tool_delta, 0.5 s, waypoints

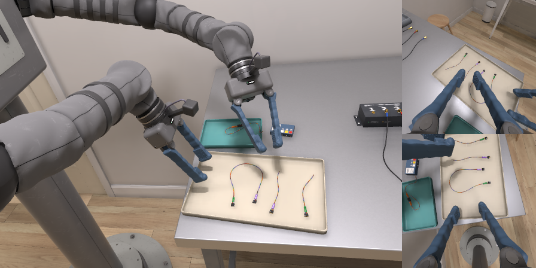R -77 496 513, 44 90 -5, -18 4 -98, 50. L 80 454 512, 20 68 -70, -96 1 -26, 21. Camera 548, -10 61 78, 99 15 0

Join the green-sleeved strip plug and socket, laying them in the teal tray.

R487507524492498507500 L500526515497496502500
